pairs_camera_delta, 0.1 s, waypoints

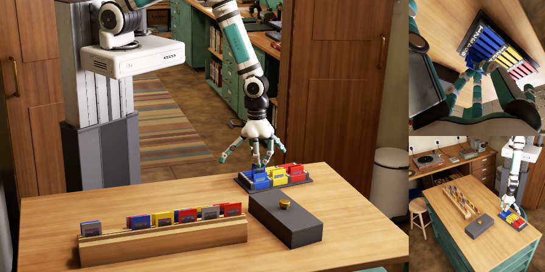R 176 86 1829, 6 96 26, 100 -7 5, 148, tips 0 -119 127, 7 -2 145, 69 95 129, -5 9 147, -9 -2 146. Base. Camera 858, 0 -93 -38

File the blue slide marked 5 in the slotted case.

position x=-1 y=+7 z=+3 rotation rx=+0.1 ry=+0.3 rz=-0.2 grip=-4 thumb thumb_x=+0 thumb_y=+1 thumb_z=+1 index index_x=-6 index_y=+2 index_z=-3 middle middle_x=+0 middle_y=+0 middle_z=+0 ring ring_x=+3 ring_y=-6 ring_z=-3 little little_x=+5 little_y=+4 little_z=-3 | base forward=+1 left=+0 turn_left=+0.1
